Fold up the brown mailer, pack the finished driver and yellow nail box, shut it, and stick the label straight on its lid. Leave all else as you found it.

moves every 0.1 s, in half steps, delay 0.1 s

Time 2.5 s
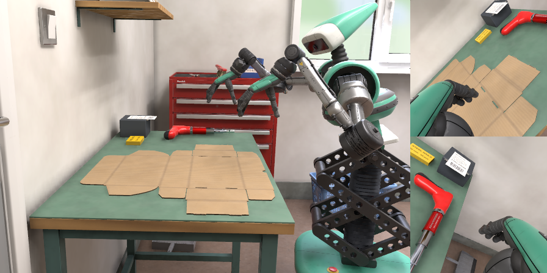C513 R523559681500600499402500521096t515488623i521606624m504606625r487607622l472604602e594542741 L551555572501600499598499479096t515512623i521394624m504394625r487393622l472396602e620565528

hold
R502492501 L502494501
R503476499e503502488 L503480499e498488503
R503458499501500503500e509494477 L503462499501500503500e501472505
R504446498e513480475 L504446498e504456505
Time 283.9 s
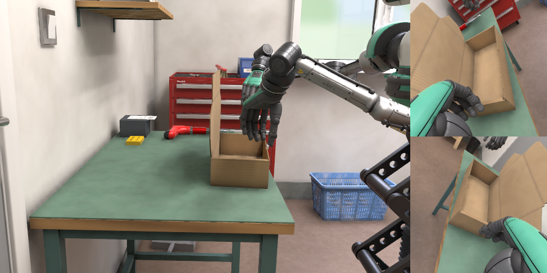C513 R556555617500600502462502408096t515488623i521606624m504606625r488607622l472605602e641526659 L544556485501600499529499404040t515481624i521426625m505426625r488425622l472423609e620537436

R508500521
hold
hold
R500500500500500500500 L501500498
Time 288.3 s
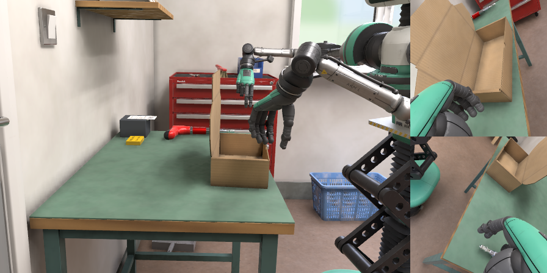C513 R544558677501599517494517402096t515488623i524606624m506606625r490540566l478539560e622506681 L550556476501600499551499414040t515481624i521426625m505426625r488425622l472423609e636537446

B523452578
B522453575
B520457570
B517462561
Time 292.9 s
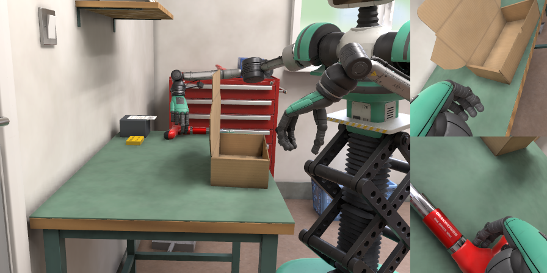C513 R482588661496598517522517404047t515517624i524575626m506583626r490540566l478539560e556525672 L563556467501600499576499435040t515481624i521426625m505426625r488425622l472423609e653537466

Rt500504500i500494500
Rt500505499i499497499m500497499
Rt501519496i499490498m500490498r500501498l501500498
Rt503533490i498484495m500483496r500500497
Rt503536488i498481495m500482496r500500497l501500497
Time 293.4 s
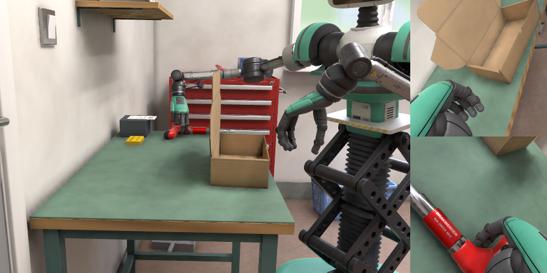C513 R482588661496598517522517404042t515520624i524572625m506581625r490540565l479539559e556525672 L563556467501600499576499435040t515481624i521426625m505426625r488425622l472423609e653537466

Rt503537487i498479494m499481495r500500497
Rr500500497l501500497
Rr500500497
Rt502530491i498483496m499486497r500500497l500500498
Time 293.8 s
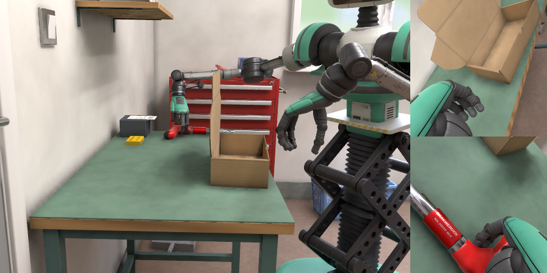C513 R482588661496599517522517404040t516521624i524572625m507580625r490540561l479539555e556525672 L563556467501600499576499435040t515481624i521426625m505426625r488425622l472423609e653537466

Rt501526493i499485497m499487498r500501497l500500498
Rl500500498
Rm499487497r500501498l500501498
hold
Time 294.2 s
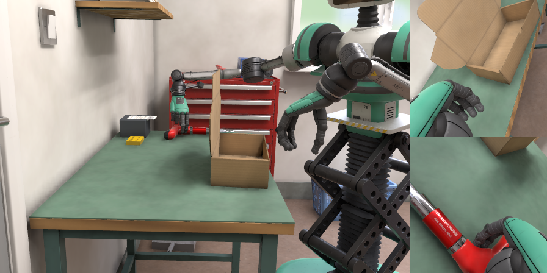C513 R482587661496599517522517404041t516520624i524572626m506580625r490541558l479540552e556525672 L563556467501600499576499435040t515481624i521426625m505426625r488425622l472423609e653537466

hold
Rr499501499l500501499
hold
hold
Rr500502499l500501500
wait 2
R500486500
R500470500
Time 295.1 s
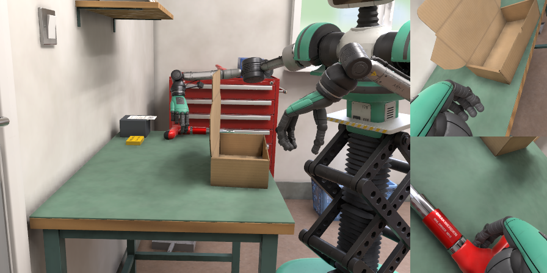C513 R482587661496599517522517404040t515520624i524571626m506580625r490543556l478542551e556524672 L562556467501600499576499435040t515481624i521426625m505426625r488425622l472423609e653537466

R500446500t502529492i498485496m499486497
R502426501t503531490i498484495m499484496
R501406498t504534488i498482494m499482495
R503398499t504535487i498481494m499482494
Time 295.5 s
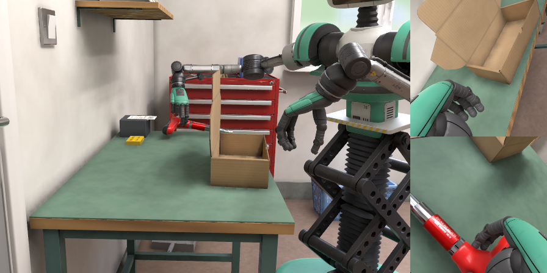C513 R481573661496598517522518404037t514522624i524570625m506579626r490543556l478542551e557520675 L562556467501600499576498435040t515481624i521426625m505426625r488425622l472423609e653537466

R503400499
R503408499t505535487
R501440498
hold
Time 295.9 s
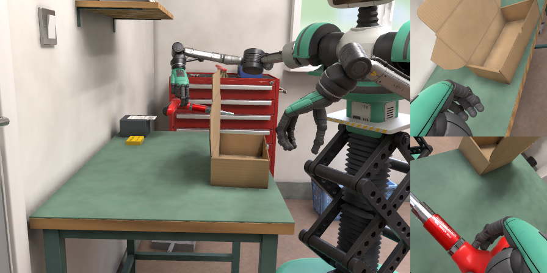C513 R482556661495598517522518404037t515522624i524570625m506579625r490543556l478542551e556515676 L562556467501600499576499435040t515481624i521426625m505426625r488425622l472423609e653537466

R500496500
hold
hold
R503496499
Re501494503 B495505500
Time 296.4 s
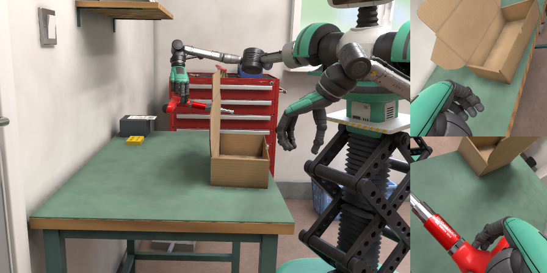C513 R481556661496598517522518404037t515523624i524570625m506579625r490543556l478542551e556515675 L562556467501600499576498435040t515481624i521426625m505426625r488425622l472423609e653537466

B485513500
B475522500
B469529500
B465532500
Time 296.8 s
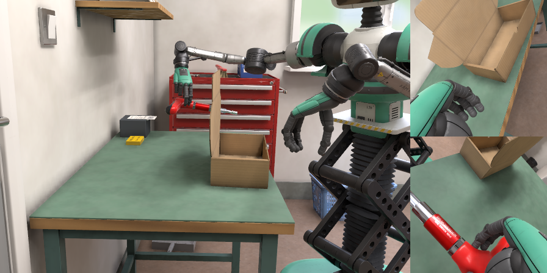C513 R490557660496598517522518404037t515523624i524570625m506579625r490543556l478542551e567514673 L571556465502600499576498435040t515481624i521426625m505426625r488425622l472423609e664537464

B465532500
B470527500
B478521500
B487511500
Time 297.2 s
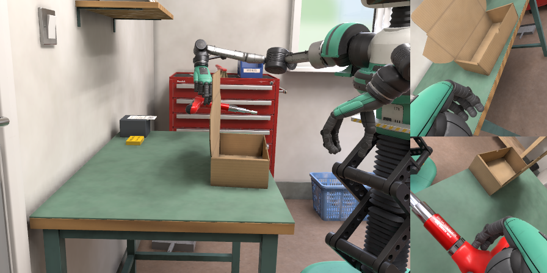C513 R509555655495598517522518404037t515523624i524570625m506579625r490543556l478542551e584514669 L590556460501600499576499435040t515481624i521426625m505426625r488425622l472423609e681537460

hold
hold
hold
R503496499498500499500
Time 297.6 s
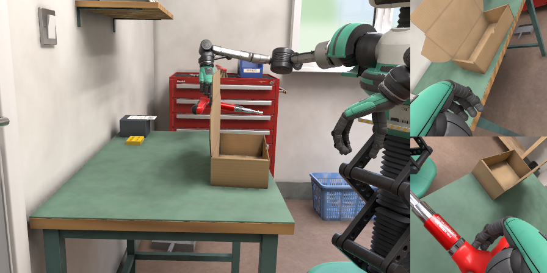C513 R511556655496598517522518404037t515523624i524570625m506579625r490543556l478542551e585514669 L591556460502600499576498435040t515481624i521426625m505426625r488425622l472423609e682537460

hold
R504494498
hold
hold
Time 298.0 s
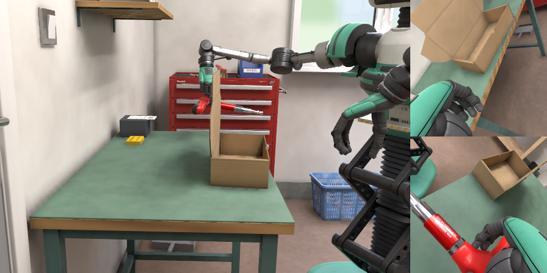C513 R511556654496599517522517404037t515523624i524570625m506579625r490543556l478542551e585514669 L592556460501600499576499435040t515481624i521426625m505426625r488425622l472423609e683537460

hold
hold
R521482489500516500500
R540472477499530502500
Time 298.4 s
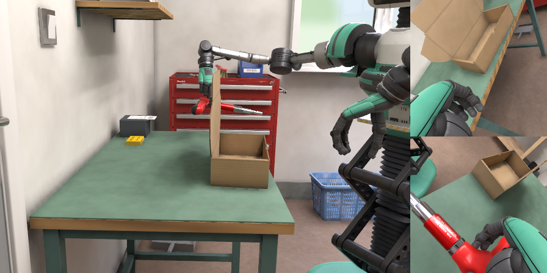C513 R511556654496599517521517404037t515522624i524570625m506579625r490543556l478542551e587514671 L592556460501600499576498435040t515481624i521426625m505426625r488425622l472423609e682537460

R554468460499534502500
R563474447498534499500e569344544
R573484434498538499500e565352520
R578494433497540498500e568384511
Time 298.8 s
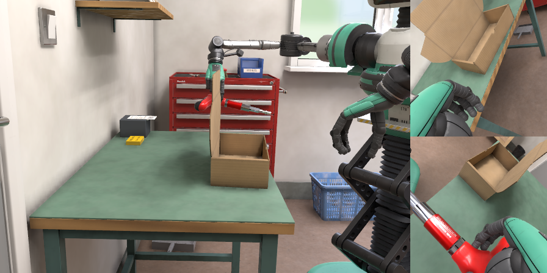C513 R522551646500598518498518402037t515522624i524570625m506579625r490543556l478542551e601487681 L592556460501600499576498435040t515481624i521426625m505426625r488425622l472423609e682538460

R582496430496540500500
R582496430496540500500
R582494430497540501500
R581494428498538499500
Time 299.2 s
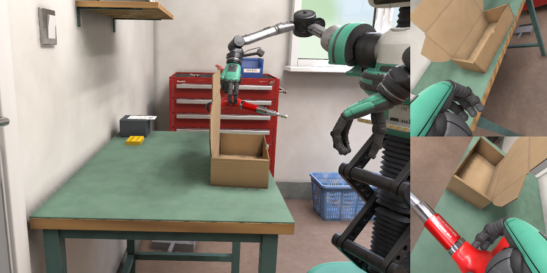C513 R539551631505598517470518406037t515523624i524570625m506579625r490543556l478542551e613470681 L592556460501600499576498435040t515481624i521426625m505426625r488425622l472423609e682537460

R579494427498538499500e541424467
R572496427498538499500e532426459
R544494426497538501500e506444459
R513492424497538501500e478460459
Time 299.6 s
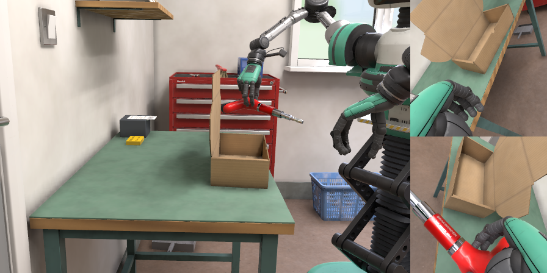C513 R554551616510598515446518418037t515522624i524570625m506579625r490543556l478542551e619455673 L592556460501600499576498435040t515481624i521426625m505426625r488425622l472423609e682537460

R494492424497538501500e461462448
R490494424498538499500e458462435
R491492422499538502500e460462427
R494494421499538502500e462464421
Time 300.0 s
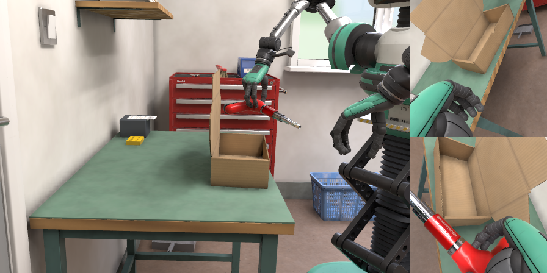C513 R554550601514598512426518435037t515522624i524570625m506579625r490543556l478542551e610447659 L592556460501600499576498435040t515481624i521426625m505426625r488425622l472423609e682538460

R494492421497538501500e462472423
R493494423497538501500e460486431
R493494423497538501500e457498444
R493494423496538502500e456508450
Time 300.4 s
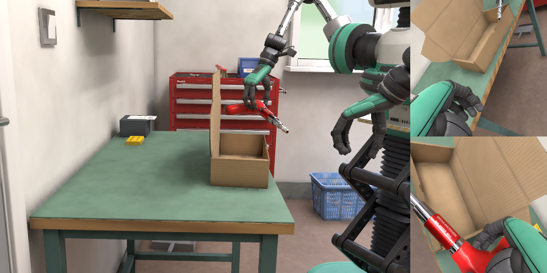C513 R553550584516598508412518457037t515522624i524570625m506579625r490543556l478542551e601443645 L592556460501600499576498435040t515481624i521426625m505426625r488425622l472423609e682537460

R491494422499536502500e448518455
R488496420499532502500e443528456
R477504414497522501500e432542454
R471514412e430554450
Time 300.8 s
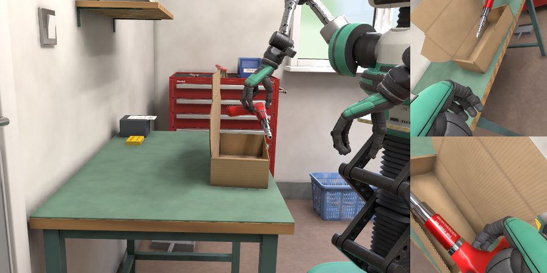C513 R550549568517598504404518479037t515522624i524570625m506579625r490543556l478542551e589449635 L592556460501600499576498435040t515481624i521426625m505426625r488425622l472423609e682537460

R478512440e451542468
R491504476e481520489
hold
hold
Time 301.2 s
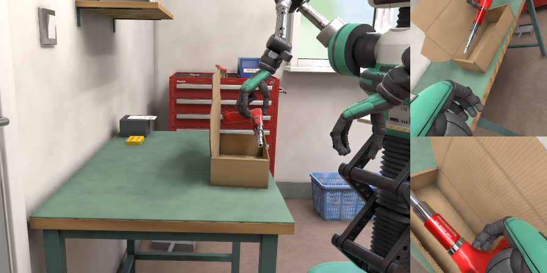C513 R546552557518598503403518481037t515522624i524570625m506579625r490543556l478542551e583454631 L592556460502600499576498435040t515481624i521426625m505426625r488425622l472423609e682538460

hold
hold
R499530506496502502500e481526512
R499560513493502503500e464554525
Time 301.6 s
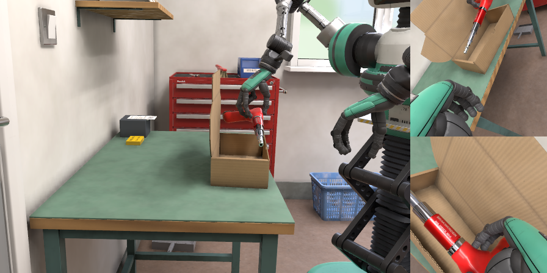C513 R547552558517598503403517481037t515522624i524570625m506579625r490543556l478542551e582456632 L592556460501600499576499435040t515481624i521426625m505426625r488425622l472423609e682537460

R500576519490502501500e459572533
R498570515490502501500e463574534
R498562508489502503500e470572531
R498556503489500503500e477564523
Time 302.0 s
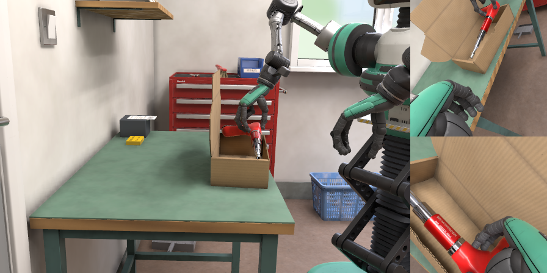C513 R546567561517599497403516482037t515522624i524570625m506579625r490543556l478542551e574470638 L592556460501600499576499435040t515481624i521426625m505426625r488425622l472423609e682537460

R499550502e482548506
R497544501
R497536501
R499530502
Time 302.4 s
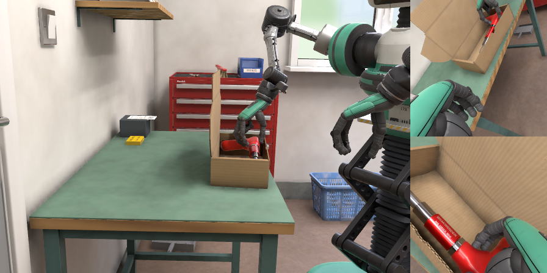C513 R545578561516598493403514481037t515522624i524570625m506579625r490543556l478542551e571478638 L592556460501600499576499435040t515481624i521426625m505426625r488425622l472423609e682538460

R500522500
R502518501
R500510500
hold
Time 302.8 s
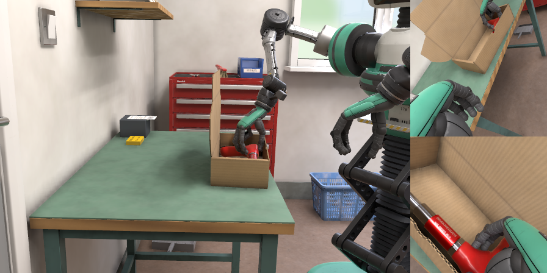C513 R545583561515599493403514481037t516522624i523570625m506578625r490543556l478542551e569480636 L592556460501600499576499435040t515481624i521426625m505426625r488425622l472423609e682537460

hold
hold
R502506501
R502512501
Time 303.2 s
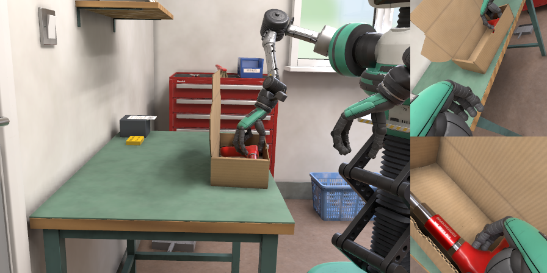C513 R545584561515599493403513481037t515521624i523569625m506577624r490543556l478542551e569480636 L592556460501600499576499435040t515481624i521426625m505426625r488425622l472423609e682537460

hold
Rt502537486i499484495m499486496
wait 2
R499506502t501520496i499492499m500493499
R497506501t501500500i499500500m500499500
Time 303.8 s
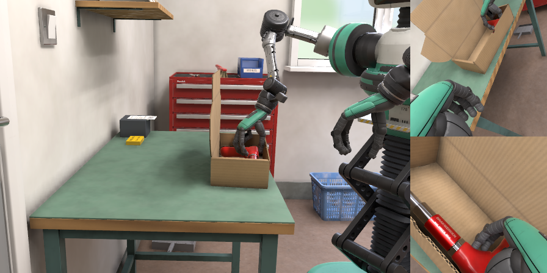C513 R545584561515599492403513482037t515520624i524569624m506577624r490543556l478542551e569481636 L592556460501600499576499435040t515481624i521426625m505426625r488425622l472423609e682538460

Rt500499500i500501500m500501500
Rt500500499i500502500m500502500
R500502500t500500499i500503500m500503500
Rt500499499i500503500m500503500
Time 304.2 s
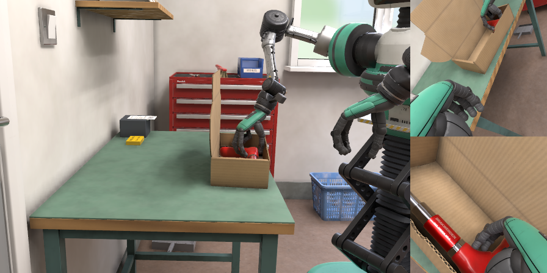C513 R544585561515599492403514481041t515518625i523570625m506578624r490543556l478542551e569481636 L592556460501600499576499435040t515481624i521426625m505426625r488425622l472423609e682538460

Rt500498500i500503500
Rt500497500m499500500
R502496501m500498500
R502482501t500497500m500497500
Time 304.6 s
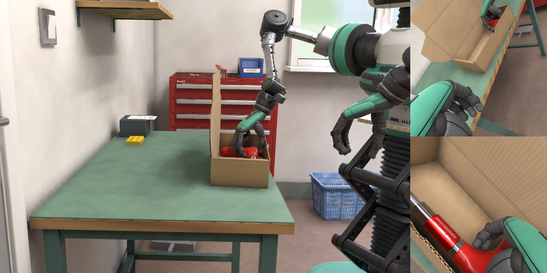C513 R544585561516598493403514481045t515517624i523574625m505580624r490543556l478542551e569481636 L592556460501600499576499435040t515481624i521426625m505426625r488425622l472423609e682538460

R502466501m500496500
R502448501m500496500
R501438503t500500501i500502500m501502501r500497511l501497509
R500424504t500501500m501500501r500497510l501497508
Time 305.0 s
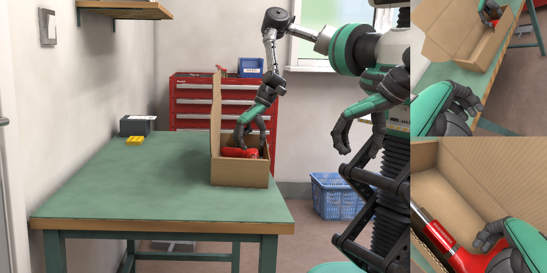C513 R544576561515599492403514481045t515515624i523574625m506576624r490542558l478541553e572476639 L592556460501600499576499435040t515481624i521426625m505426625r488425622l472423609e682537460

R500416504i500502501
R500412504
R500418504r500500501l500500501
R499446502
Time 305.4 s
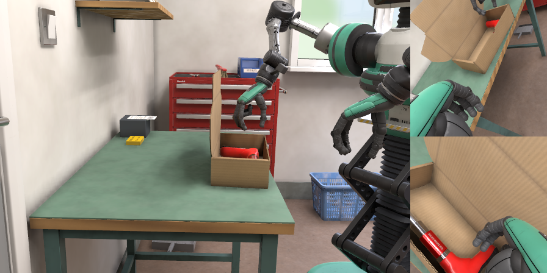C513 R544558562515599492403514481044t515517624i523576626m507576625r490540566l479539559e577470646 L592556460501600499576499435040t515481624i521426625m505426625r488425622l472423609e682537460

hold
R500498500
hold
R499498509500502500500t500497500i500503500m500503501
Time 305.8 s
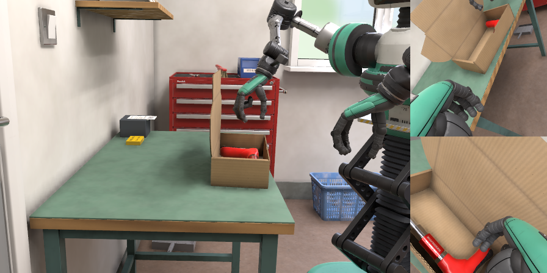C513 R544556562516599493403514481044t515517624i523576626m507576625r490540566l478539560e578469647 L592556460501600499576499435040t515481624i521426625m505426625r488425622l472423609e682538460

R501494545501504503500t500492500i500509500m500509501
R505488585502504504500t500487500i500514500m500514500
R507486605501504505500t500486500i500513500m500514500
R508486607501504505500
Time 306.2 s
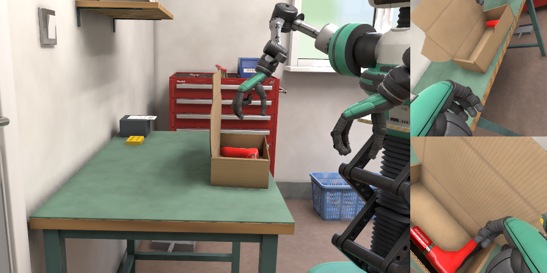C513 R545554576513599493402511484070t515505624i523590626m507590625r490540566l478539560e584475662 L592556460501600500576499435040t515481624i521426625m505426625r488425622l472423609e682538460

R503492591502504504500e555610599
R499496572503502502500
R496498561505500503500
R488502565504500505500e558690528
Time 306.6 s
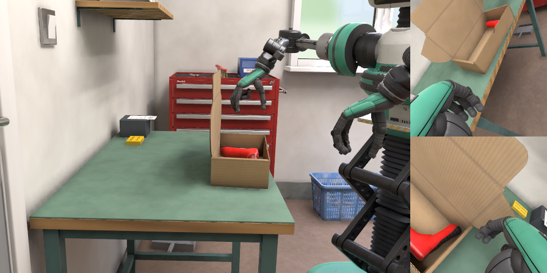C513 R544552592510599494401509486078t515500624i523593626m507593626r490540566l478539560e596503679 L592556460501600500576499435040t515481624i521426625m505426625r488425622l472423609e682537460

R475508583503504507500e570662512
R464514602503506507500
R460514604506506506500
R451514592506506506500
